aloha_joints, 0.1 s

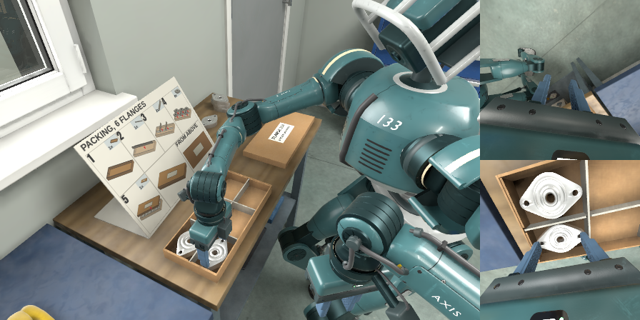R joints 74 1 -79 70 72 -95 105, 483 52 41, -1 1 -100, -62 -78 0, 76. L joints 90 78 -73 133 102 -102 -34, 311 298 180, 0 0 -100, 100 0 0, 36. Torso joints 254. Base. Camera 515 496 679, -16 -76 -63, -98 21 0
[1.571, 1.370, -1.274, 2.320, 1.781, -1.787, -0.600, 0.33, 1.289, 0.023, -1.372, 1.229, 1.253, -1.650, 1.835, 0.69, 0.254, 0.000, 0.000, 0.000]

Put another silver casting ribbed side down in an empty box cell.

[1.571, 1.368, -1.274, 2.319, 1.782, -1.788, -0.598, 0.33, 1.318, 0.088, -1.332, 1.332, 1.286, -1.704, 1.830, 0.69, 0.254, 0.000, 0.000, 0.000]
